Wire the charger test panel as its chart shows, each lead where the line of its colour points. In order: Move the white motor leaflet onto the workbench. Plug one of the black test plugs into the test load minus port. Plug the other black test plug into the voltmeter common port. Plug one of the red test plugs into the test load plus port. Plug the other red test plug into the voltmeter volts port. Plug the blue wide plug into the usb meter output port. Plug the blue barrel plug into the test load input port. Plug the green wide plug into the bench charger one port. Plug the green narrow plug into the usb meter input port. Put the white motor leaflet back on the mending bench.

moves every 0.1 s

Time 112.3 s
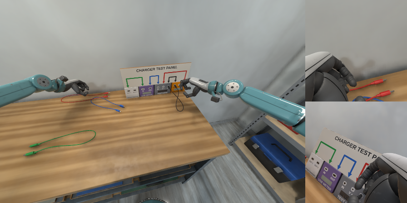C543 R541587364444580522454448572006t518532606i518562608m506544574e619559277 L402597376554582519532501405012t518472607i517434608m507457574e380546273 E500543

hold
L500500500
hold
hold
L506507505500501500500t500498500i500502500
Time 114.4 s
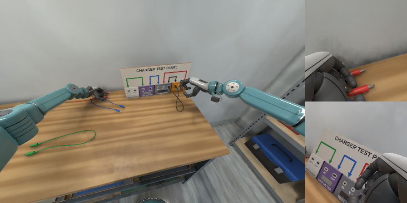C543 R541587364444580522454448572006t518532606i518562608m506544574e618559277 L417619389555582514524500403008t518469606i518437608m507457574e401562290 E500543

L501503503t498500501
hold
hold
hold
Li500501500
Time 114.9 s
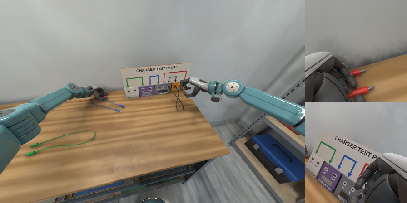C543 R541587364444580522454448572006t518532606i518562608m506544574e618559277 L417619390555582514524500403009t518470607i518436608m507457574e403562291 E500543

Lt499500500i500505500
Li501505500
Li501505500
Li501505500
Lt499500500i500505500
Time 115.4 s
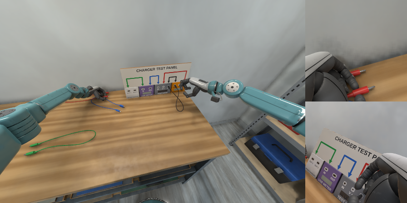C543 R541587364444580522454448572006t518532606i518562608m507544574e618559277 L417619390555582514524500403006t518470606i519443608m507457574e403562291 E500543

Li500505500
Li500505499
Li501505499
Li501505499
Lt499497500i500502499
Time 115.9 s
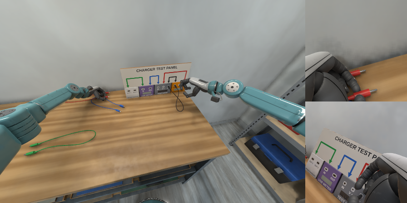C543 R541587364444580522454448572006t518532606i518562608m506544574e618559277 L417619390555582514524500403003t518470606i519449608m507457574e403562291 E500543

Lt500493498i501505497m500500498
Lt500490496i502508494m500500497
Lt500491496i502510494m500500497
Lt499491495m500500497
L500503500i502511493m500500497
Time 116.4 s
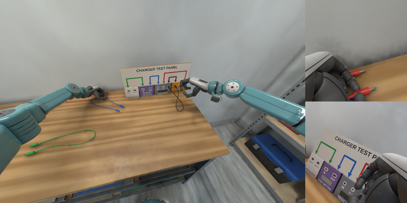C543 R541587364444580522454448572006t518532606i518562608m506544574e618559277 L417619390555582514524500403000t519467607i519447609m507457570e403562291 E500543

Lm500500497
hold
Lt499491495i501512492m500500497
L500496501
L500486500m500500497
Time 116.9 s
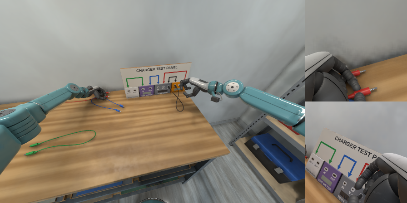C543 R541587364444580522454448572006t518532606i518562608m507544574e618559277 L417619390555582514524500403000t519467607i519447609m507456566e403562291 E500543

L500472500m500499497
L500461499t500494496i502509494e483474495
L505456496499498500500t499496497i501508495e480466492
L511455490497495499500e478462490
L520464482495492498500t500496497
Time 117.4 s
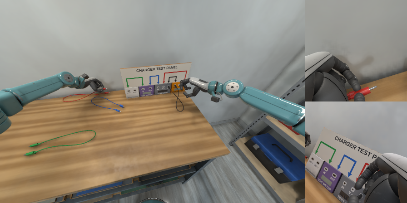C543 R541587364444580521454448572006t518532606i518562608m506544574e618559276 L419599388555582514528498404001t518467607i519447609m507455563e393547287 E500543

L528476474493488498500t500495497i502509495
L533485469492486497500t500494496i502510494
L536488468492485496500t500493496i502511493
L537489467491484495500t500492495
L537490467491483495500t501491495i501512492
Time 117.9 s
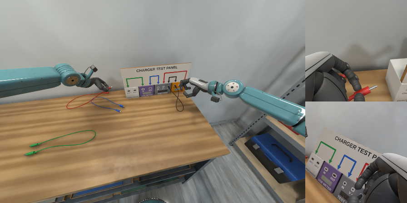C543 R541587364444580521454448572006t518532606i518562608m507544574e618559277 L435591374555582517547486413000t518467607i521447610m507455563e387531281 E500543

L537490470492483495500i500512492e505486502
L537491473493484494500e509487506
L535494476492484493500e513490510
L534496480492484493500t500494496i501510494e516490512
L533497484493484493500t500496497i500508495m500499500
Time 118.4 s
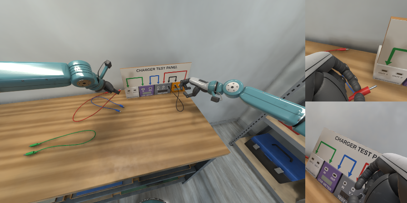C543 R541587364444580521454448572006t518532606i518562608m506544574e618559276 L455586359558578524570468437000t518467607i521447610m507455563e392525284 E500543

L533497487494485493500
L532501491494485493500i499508495
L531503496494484492500m500500501
L530504500495484492500
L529506504496484492500e528501516
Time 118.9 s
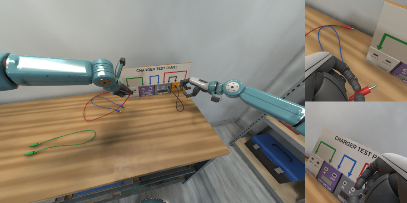C543 R541587364444580522454448572006t518532606i518562608m507544574e618559276 L472586356560573533579452463001t518467607i520447610m507455564e404524293 E500543

L526506507497485492500
L523507508497487493500
L522507508498488493500e517533513
L523507510499488493500e514565512
L521508512499487493500t501495497i500508494e520579508
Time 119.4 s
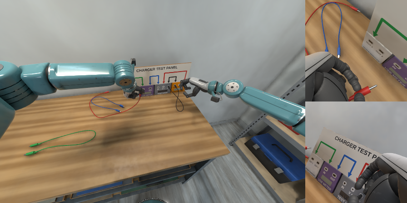C543 R541587364444580522454448572006t518532606i518562608m506544574e618559277 L486589360560567545579440485001t518467607i520447610m507455564e416538300 E500543

L521509512499486492500i500509494m500500499e531572503
L522509512500485492500t501493496i501510493e538561499
L520508510500487493500t501492495i502511493e537546496
L515507508500490495500t501491495e530530495
L509503505501494497500t500492495e518516496
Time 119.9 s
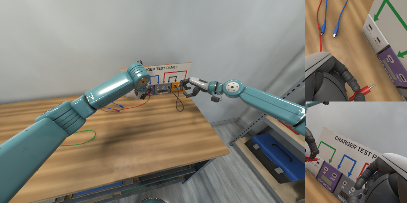C543 R541587364444580522454448572006t518532606i518562608m507544574e618559276 L496593366556561557572430504001t519467607i519447610m507455563e433566300 E500543

Lt500493496i502510494
Lt500496497i501507495
L500500500
hold
Lm500500501
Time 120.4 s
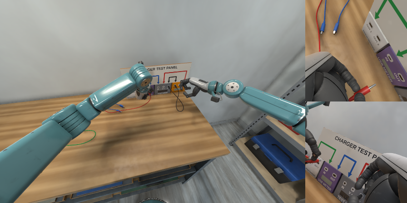C543 R541587364444580522454448572006t518532606i518562608m507544574e618559276 L497593367555560558571430505001t518467607i519447610m507455563e435568299 E500543

hold
hold
B500497501
B501489505
B503476512
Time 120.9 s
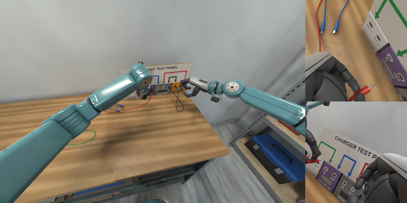C543 R541587364444580522454448572006t518532606i518562608m506544574e619559277 L497593367555559558571430505001t518467607i519447609m507455564e436568299 E500543

B505463518
L503501501499499500500 B507453522
B508446525
L501500500500500500500 B508441528
B508439530
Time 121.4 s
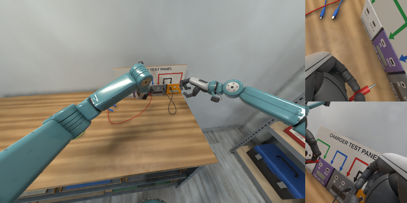C543 R541587364444580522454448572006t518532606i518562608m506544574e621559278 L497594367555560558571429506001t519467607i519447609m507455564e437568299 E500543

L500500500 B508440529
B508445526
B507452523
B505462519
B503473513
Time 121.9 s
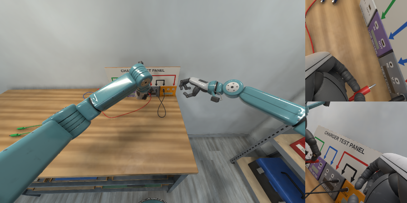C543 R541587364444580521454448572006t518532606i518562608m507544574e618559276 L497594367555560558571430505001t519467607i519447609m507455564e434568299 E500543

B502486507
hold
hold
hold
hold
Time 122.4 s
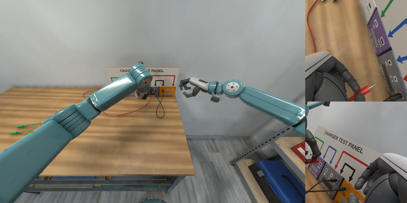C543 R541587364444580521454448572006t518532606i518562608m506544574e618559277 L497593367555560558571429505001t519467607i519447609m507455564e435568299 E500543

hold
hold
hold
R496501504500504500500 L500505506502503500500
R491501507500508500500 L500509511504505500500
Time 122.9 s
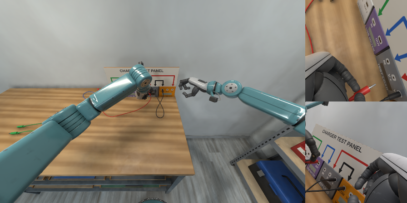C543 R540587365445580524457448574006t518532606i518562608m506544574e618558277 L497595369557559558571429502001t519467607i519447609m507455564e434568299 E500543

R489500508500510499500e497479510 L499510512504505500500
R489499506500508500500e496480510 L499508510503504500500t499496497i502508495
R488500505499507500500e494492508 L499507508502504500500
R488500506500508500500e492507507 L499508509503504500500
R485499510500512500500e488526505 L499510512504506500500
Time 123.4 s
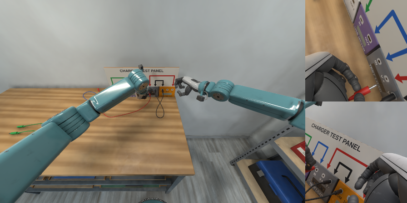C543 R534587369450580532468449580006t518532606i518562608m507544574e615553281 L497599374561555556571430492001t518467607i520447610m507455564e434570298 E500543

R485499512500514501500 L500513514505507500500
R489499511501512501500 L499511514505506500500
R493499507501508500500 L499509511504505500500
R496499504501504500500 L500504506
R498500501 L500502502
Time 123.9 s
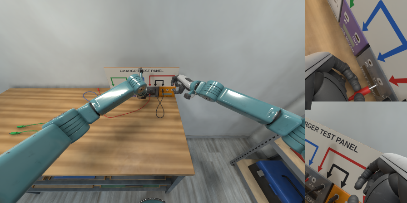C543 R529587373454580539481448583006t518532606i518562608m506544574e609564284 L497604379566552554570431482001t518467607i521447610m507455564e433572298 E500543

hold
hold
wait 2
L501501501495499500500
L502502503491497500500
L502502505489496500500
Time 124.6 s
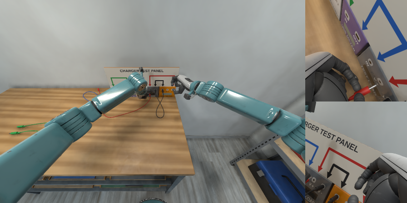C543 R529587373454580540481448583006t518532606i518562608m506544574e609564284 L497604380565555552570429488001t518467607i521447610m507455564e436570299 E500543

L502502504489496500500
hold
L500500500498499500500
hold
L500500500
